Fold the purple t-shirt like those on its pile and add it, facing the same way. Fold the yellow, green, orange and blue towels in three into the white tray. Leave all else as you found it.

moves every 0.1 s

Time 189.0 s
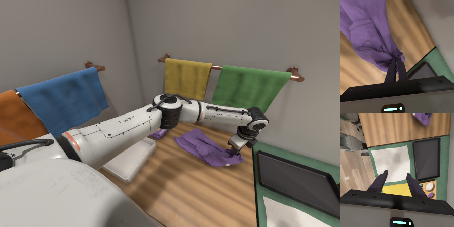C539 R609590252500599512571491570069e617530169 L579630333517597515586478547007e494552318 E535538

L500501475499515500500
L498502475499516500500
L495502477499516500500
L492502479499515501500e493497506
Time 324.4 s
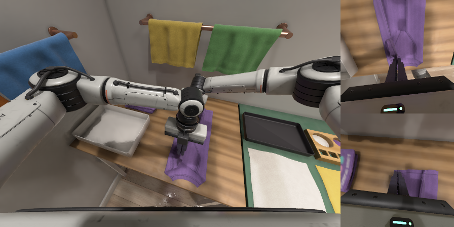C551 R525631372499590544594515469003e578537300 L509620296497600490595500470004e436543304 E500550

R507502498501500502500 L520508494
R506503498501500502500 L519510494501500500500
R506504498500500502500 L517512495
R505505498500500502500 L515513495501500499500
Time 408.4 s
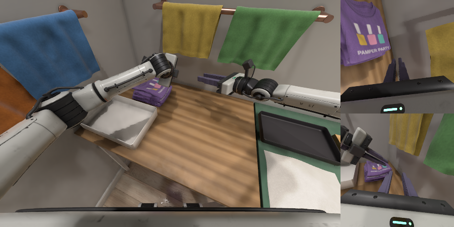C551 R536582379438526574578507562034e619542271 L502589394520559578528420553013e426558300 E500550

R490491504495503517500 L496493501506497497500
R491491505495503517500 L496493501506497497500
R492489506496503517500e495521499 L496492501506497497500
R493490506496504517500 L496491501506497497505
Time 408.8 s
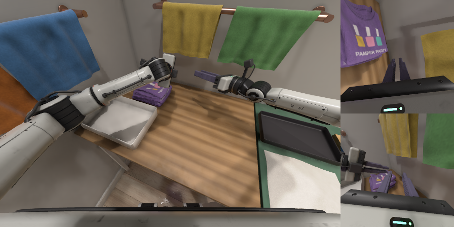C551 R532578382436515576576532557037e618549271 L500585395519551584521414547018e424560299 E500550

R494491505496504516500 L496492501506498497500
R495490503497504516500e495521497 L496492501506499497500
R496491502497505516500 L496493501507499497500
R496491502497506515500 L497492501508499497505
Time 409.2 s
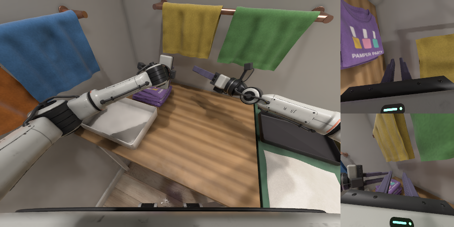C551 R529574383439504579568553550037e616558271 L499582395520541589516409538023e421563298 E500550

R497492502497506515500 L496492501508499497500
R498492501498506515500 L496491501508499497500
R498493500498506515500 L496492501507499497500
R499493501499507514503 L497492501507499497505
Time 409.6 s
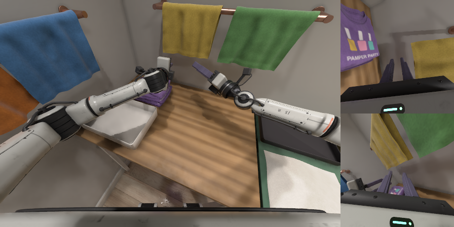C551 R529570383448493585559570542037e614559272 L497578396520529594511404527028e419566296 E500550

R499495500499507514500 L496492501508499497500
R500495500499506513500 L496492501508499497503
R501495500500506512500 L497491501508499497500
R501495500501506512500 L497492501508499497500
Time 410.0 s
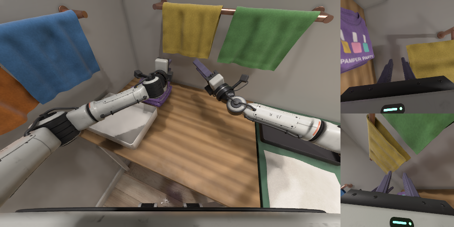C551 R529568383459485590548580536040e611564273 L495574396520517597506401516031e417570294 E500550

R501496499501506511500 L497493501508499497500
R502496499501507511500 L497494501508500496504
R502497499501507510500 L497493501508500497500
R502499499501507510500 L497494501508499498500e500505497
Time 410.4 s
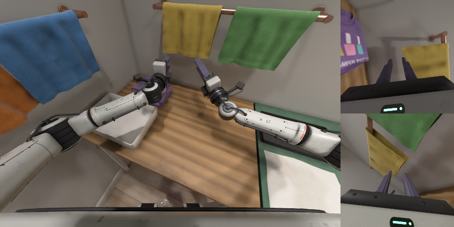C551 R530567383471477593538587533040e608569274 L494571397519504598501400504035e417574292 E500550

R503498499501507510500 L499494501508499498500
R503499499501507509500e490509504 L499495501508500498503
R503499499502507508500 L498495501508500498500
R503499499502507508503 L498495501508500498500
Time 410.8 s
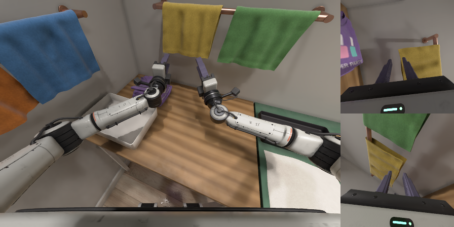C551 R531566382485472595529591531040e603574275 L493569397519491598498400491038e418577290 E500550

R504500498502506508500 L498495502508500499500
R503499498503506507500 L499495502507500499500
R502499499503506507500 L499495501507500498500
R503499499503506507500 L499496501507500498503
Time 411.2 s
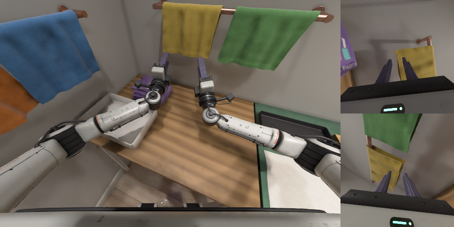C551 R532566382495468595522592532043e597579276 L493567398519481596496402482038e419579289 E500550

R503499499503506506500 L499496502507500499500
R502499499503505505500 L499496502507500499504
R502498499503505505500 L499497501507500499500
R502498499503505505500 L499497501507500499500
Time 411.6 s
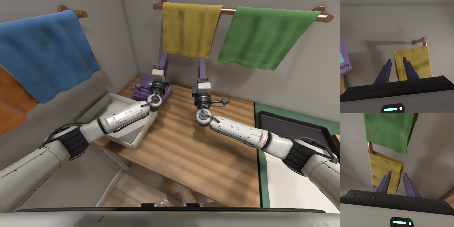C551 R533565381507463593516592535043e591582277 L492565398518469593494405470042e421581289 E500550

R502498500504505505500 L500497502506500499500
R502497499504504504500 L500497502506500499500
R501497499504504504500 L499497501506500499500
R501496499504503504503 L499497501506500499503
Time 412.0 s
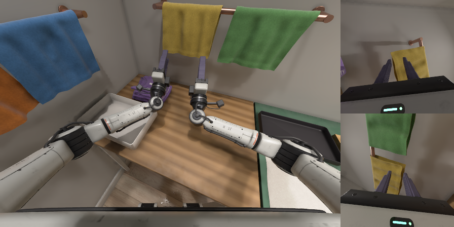C551 R534564381516458589512591540043e586585278 L492564399518460590493408461042e424581289 E500550

R501496500504503503500 L500497502505500499500
R501496500504503503500 L501498501505500499500
R500497500503502502500 L500499500
R500499500
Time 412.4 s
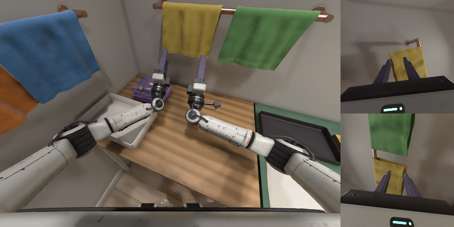C551 R534563381520455587511589544046e582586280 L492563399517455588492411456045e426580290 E500550

hold
hold
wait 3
R500500503 L501500502
R500499507 L503500504
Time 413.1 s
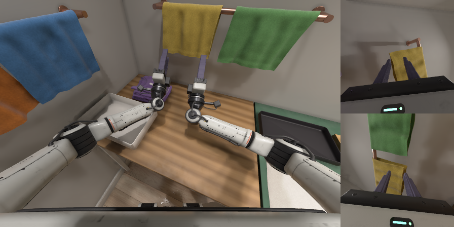C551 R534562382520454587511589544046e582586280 L493563400517455588492411456045e427580290 E500550

R500499510 L504499506501500500500
R500499510 L504499506
R500499510 L504498506500500500500
R501499511 L504498507
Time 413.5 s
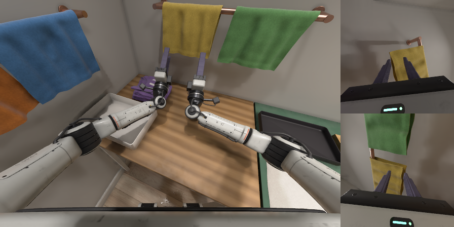C551 R534562386520454587511589544046e580585282 L494562403517454587491411455045e430579291 E500550

R502499511 L504499509
R502498511e497494506 L504499509
R502498511e497493506 L504498509
R502498510 L504498508
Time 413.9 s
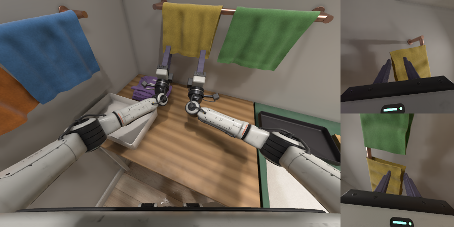C551 R535561391520454587511589544046e578583284 L496562407517454587491411455045e435576293 E500550

R502497509 L503497508
R502495508 L502495507
R502493506 L502493506
R502493504500500500497 L501494505
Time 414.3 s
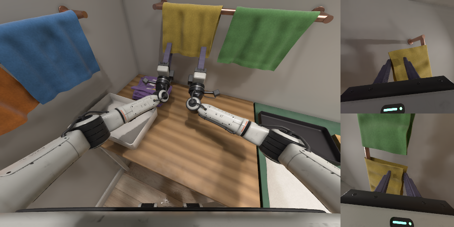C551 R536559395520454587511589544046e578581285 L497559410517454587491411455045e438574294 E500550

R501496502500500500508 L501496503
R500499501
hold
hold
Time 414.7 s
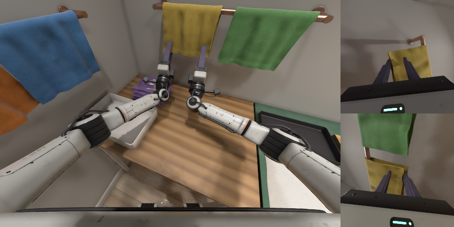C551 R536558395520454587511589544044e578581286 L497559410517455587491411455045e439573295 E500550

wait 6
R500500500500500500492 L500500500500500500490
L500500500500500500490
L500500500500500500490
hold
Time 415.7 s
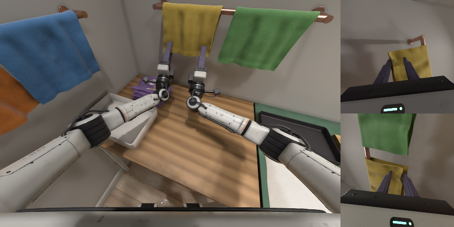C551 R536558395520454587511589544036e578581286 L497559410517455587491411455035e439573295 E500550

hold
L500500500500500500503
R500500500500500500496 L500500500500500500497
hold
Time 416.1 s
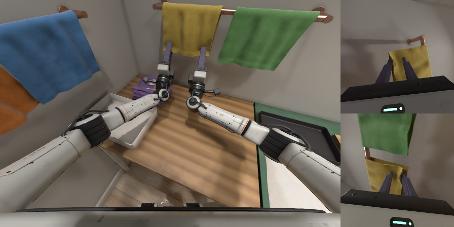C551 R536558395520454587511589544032e578581286 L497559410517455587491411455038e439573295 E500550

hold
hold
hold
hold
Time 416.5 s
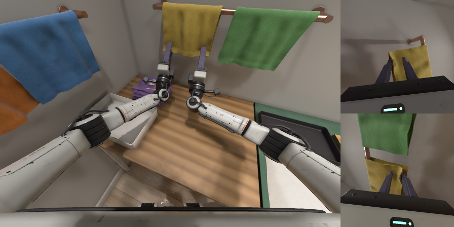C551 R536558395520454587511589544032e578581286 L497559410517455587491411455034e439573295 E500550

hold
hold
R500500500500500500494 L500500500500500500493
hold
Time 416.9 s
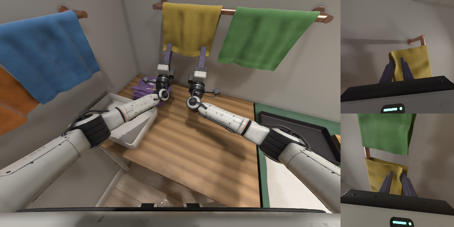C551 R536558395520454587511589544032e578581286 L497559410517455587491411455025e439573295 E500550

hold
hold
hold
hold
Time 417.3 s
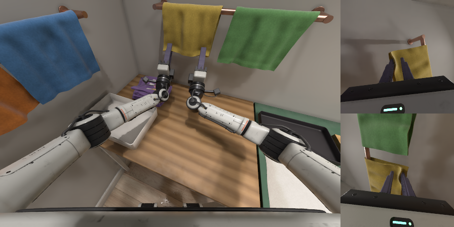C551 R536558395520454587511589544026e578581286 L497559410517455587492411455025e439573295 E500550

R500500500500500500493 L500500500500500500494
hold
hold
hold
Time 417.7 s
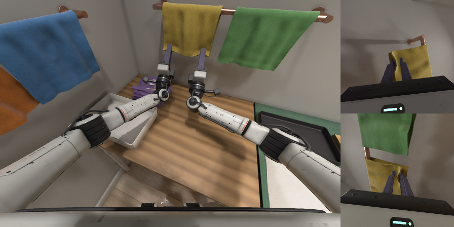C551 R536558395520454587511589544019e578581286 L497559410517455587491411455019e439573295 E500550

R500500500500500500494 L500500500500500500493
hold
R500500500500500500495 L500500500500500500496
hold
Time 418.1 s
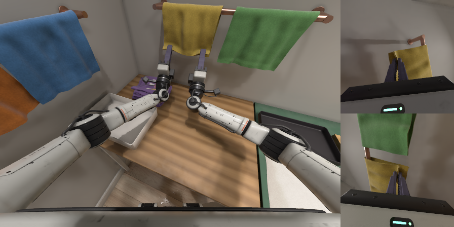C551 R536558395520454587511589544006e578581286 L497559410517455587491411455006e439573295 E500550

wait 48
R500500500500500500495 L500500500500500500495
hold
hold
hold
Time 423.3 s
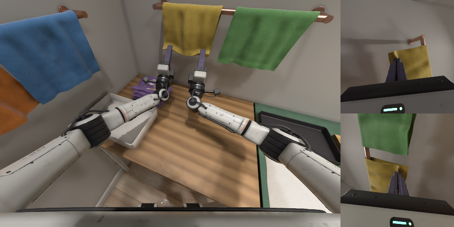C551 R536558395520454587511589544003e578581286 L497559410517455587491411455003e439573295 E500550

hold
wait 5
R498495494497500501500 L498495496497500500500
R496489489494499501500 L496489492494500501500
R496485486493499501500 L495485489493500501500
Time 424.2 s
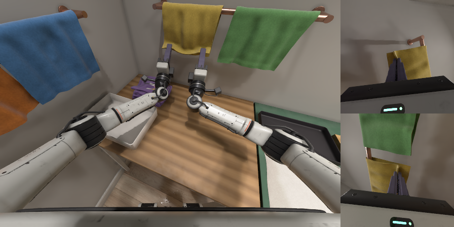C551 R536556393520459589509591540003e580581285 L496556408517459590492409460003e433575294 E500550

R496486487493499502500 L495485489493500502500
R496486487492499502500 L495485489493500502500
R496485486492499502500 L495484487492500501500
R496484485492499502500 L494483486492500501500
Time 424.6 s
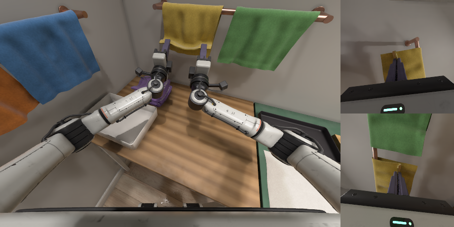C551 R534550386519471594506596529003e584580284 L494549403518470594494405471003e424576292 E500550

R496484484492499502500e505492504 L494483486492500502500
R496483484492499502500 L495483485492499502500
R497483484492499501500 L496484484491498502500
R497482484491499501500 L496483483491498501500
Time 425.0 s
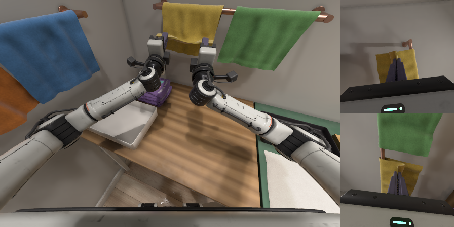C551 R532542379518483597503599517003e585576285 L492542396518483597497401483003e417571293 E500550

R497483483491498502500 L496483482491499501500
R497482483491498502500 L496482481491499502500e492480507
R497482483491499502500 L496482480491498502500
R497482482491499501500 L496483479490498501500
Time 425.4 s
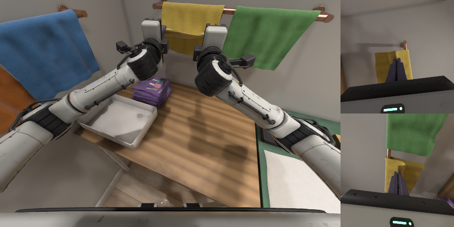C551 R530534371515497599500600503003e584572289 L490533387516496599500400496003e414563296 E500550

R497483481491499501500 L496483479490498501500
R498484481490499502500 L496484478490498502500
R498485481490499502500 L496485478490498501500
R498485480490499501500 L496485478490499501500
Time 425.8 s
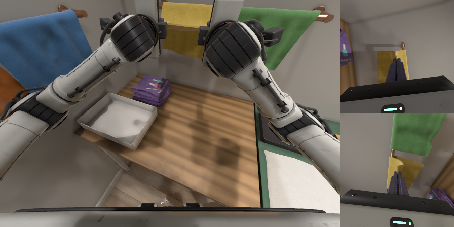C551 R529526363513512598498599488003e579565294 L488526377513512598501401512003e415556299 E500550

R497486481491499501500 L497486478490499501500
R498490486493499501500 L498490483493498501500
R500494491495500500500 L499494489495499501500
R496493493497499500500e500483505 L499495493496499500500
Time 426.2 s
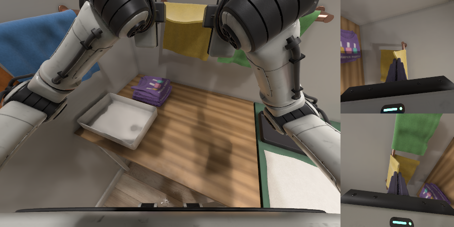C551 R528522356512523597498597477003e574559298 L487522369512523597503403523003e417549301 E500550

R483486492500495499500e524450505 L498495493496499500500
R487490492499495499500e546418497 L499495492497499500500
R509501492493501501500e549415484 L499495490496500501500
R516501488489503503500e530439483 L498492484493499501500
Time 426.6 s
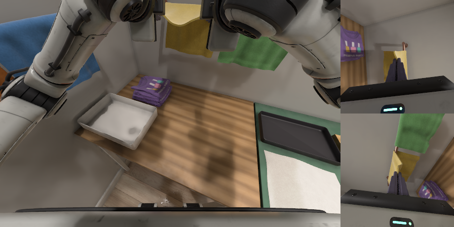C551 R525518353509523597500597477003e589530296 L487520366511527596503404527003e419546302 E500550

R507494482488500503500e510460488 L497489478491498501500
R499490479489499502500e500468492 L497489476491498501500
R498490479490499501500e499473493 L497490476491499501500e506474502
R498491480491499500500e499475492 L498491477491499501500e499468501
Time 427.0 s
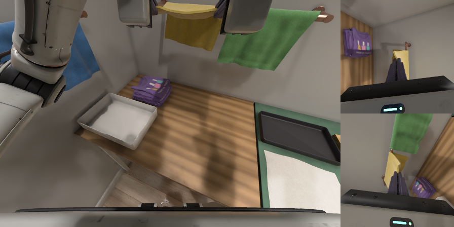C551 R527515344508541591496591460003e591515291 L485515355508540591504409540003e423536303 E500550

R498491480491499500500e500476491 L497491478491499501500e494462497
R499492480491499501500e501477490 L497492478491499500500e489458493
R499493481492499501500e501478489 L497493478492499500500e488459490
R499493482493499500500e501479488 L498493479492499500500e490463489
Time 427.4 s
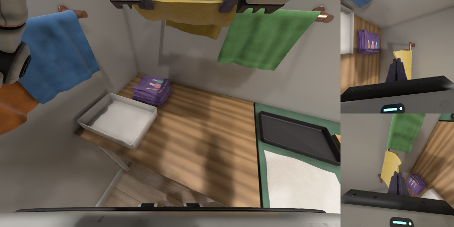C551 R527511335506552585496586448003e591504287 L484511345506551586504414551003e419519300 E500550

R498494482493499500500e501480488 L498494479492499500500e493467489
R498494483493499501500e501481488 L498494480493499501500e494472489
R499495484493499501500e502482487 L498495481493499501500e495475489
R499496484493499500500e502483486 L499495482493500500500e496478489
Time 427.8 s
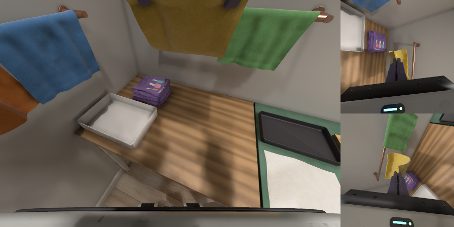C551 R526509328505559581496581441003e592496281 L483509338504559581504419559003e416506295 E500550

R499496486494500500500e501485487 L499496484494500500500e497483491
R499498492e501492493 L499498491e499491495
hold
hold
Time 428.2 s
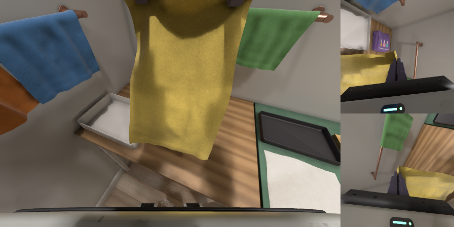C551 R526508323505564577496577436003e592492278 L483507332504564577504423564003e416501293 E500550

hold
hold
hold
hold
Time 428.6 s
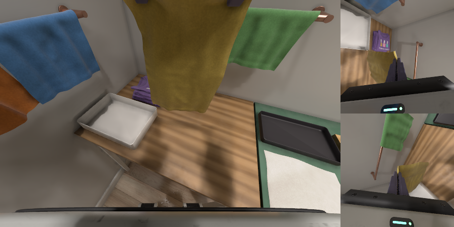C551 R526508324505564577496577436003e592492278 L483507332504564577504423564003e416501293 E500550

hold
hold
hold
hold
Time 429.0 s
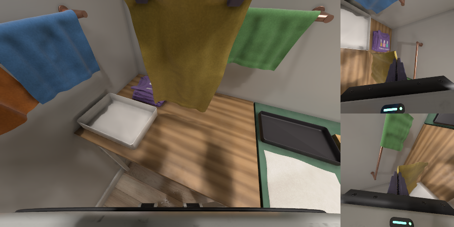C551 R526508324505564577496577436003e592492278 L483507332504564577504423564003e416501293 E500550

hold
hold
hold
hold
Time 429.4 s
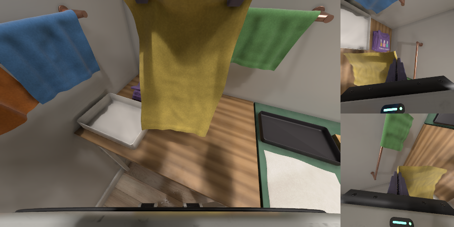C551 R526508324505564577496577436003e592492278 L483507332504564577504423564003e416501293 E500550

hold
B500500498
B500500488
B500500472
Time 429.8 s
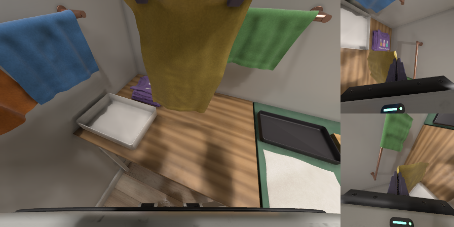C551 R526508324505564577497577436003e592492278 L483507332504564577504423564003e416501293 E500550

R502499499 L502500499 B500500455
B500500443
B500500438
B500500438
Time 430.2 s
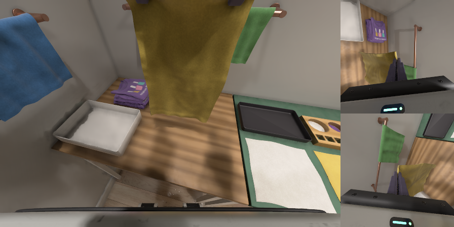C551 R526507323505564577497577436003e592492278 L483507332504564576504423564003e416501293 E500550

L500500500 B500500444
B500500455
B500500470
L499500500 B500500487
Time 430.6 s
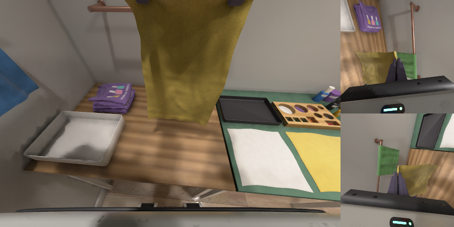C551 R526507323504564577497577436003e592492278 L483507332504564576504423564003e416501293 E500550

R498500501 L498500500
hold
hold
hold
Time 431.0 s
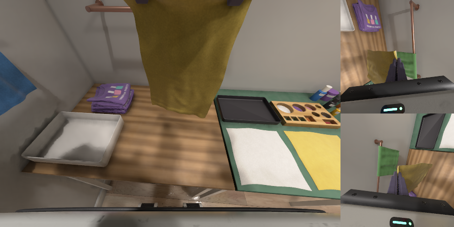C551 R526507324505564576497577436003e592492278 L483507332504564577503423564003e416501293 E500550

hold
hold
hold
hold
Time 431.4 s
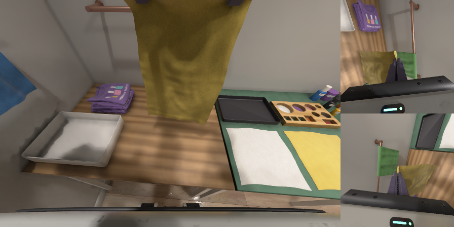C551 R526507324505564576497577436003e592492278 L483507332504564576503423564003e416501293 E500550

hold
hold
hold
hold
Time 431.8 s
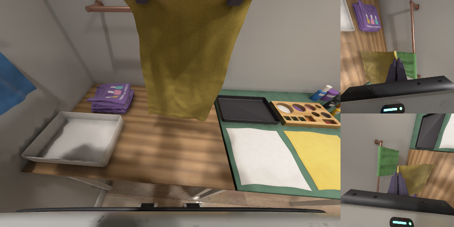C551 R526507324505564576497577436003e592492278 L483507332504564576503423564003e416501293 E500550

hold
hold
hold
hold
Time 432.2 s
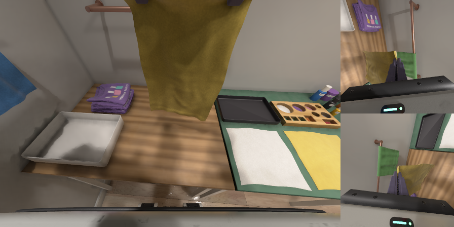C551 R526507324505564576497577436003e592492278 L483507332504564576503423564003e416501293 E500550

hold
hold
hold
hold
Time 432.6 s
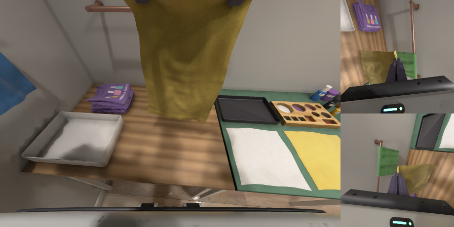C551 R526507324505564576497577436003e592492278 L483507332504564576503423564003e416501293 E500550

hold
hold
hold
hold
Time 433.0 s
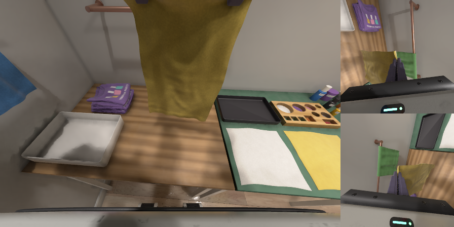C551 R526507324505564576497577436003e592492278 L483507332504564576503423564003e416501293 E500550

hold
hold
hold
hold
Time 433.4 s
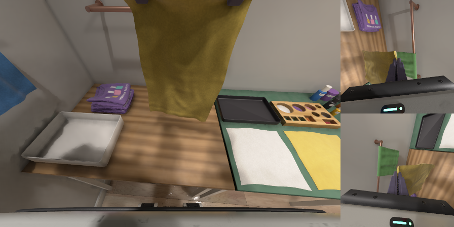C551 R526507324505564576497577436003e592492278 L483507332504564576503423564003e416501293 E500550

hold
hold
hold
hold
